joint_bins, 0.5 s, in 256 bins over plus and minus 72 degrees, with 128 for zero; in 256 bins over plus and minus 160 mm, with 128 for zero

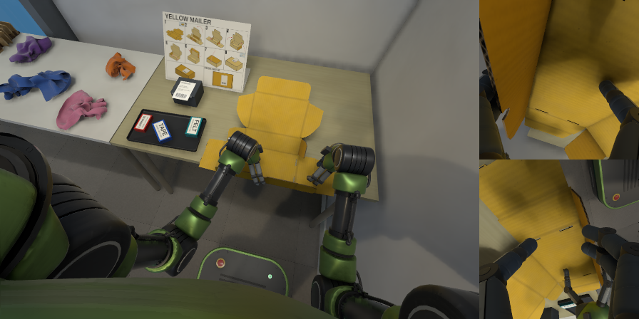R joints -4 -2 123 -4 -83 -155, 490 -169 110, 2 23 -97, -95 30 5, 55, tips 0 -36 146, 12 36 147, -12 35 146. L joints -19 1 106 -4 -74 -138, 489 31 30, -9 -35 -93, 95 24 -18, 101, tips 0 60 145, 12 -58 146, -12 -58 147. Torso joints 558. Base. Camera 94 15 806, 47 12 -87, 24 -97 0

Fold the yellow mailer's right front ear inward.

131 125 116 131 137 124 111 128 128 128 128 128 128 128 128 128 128 128 128 128 128 128 199 128 128 128 128 128 128 128 128 128 128 128 128 128
